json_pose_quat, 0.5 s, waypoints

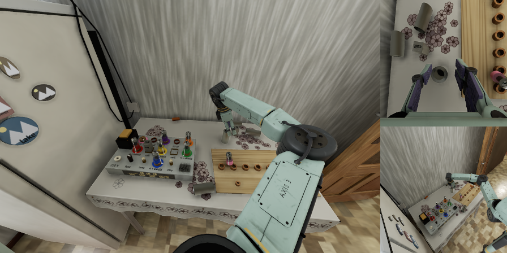R 840 7 115, 19 -36 -92, -95 -31 -7, 53. Base. Head 20 38. Camera 237 30 566, 74 27 -62, 34 -94 0
{"arm": {"position": [0.840, 0.007, 0.115], "rotation": [0.090, 0.788, -0.581, 0.184], "gripper": 0.053}, "base": [0.000, 0.000, 0.000], "head": [0.350, 0.663]}

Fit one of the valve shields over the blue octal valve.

{"arm": {"position": [0.842, 0.014, 0.121], "rotation": [0.034, 0.720, -0.690, 0.068]}}
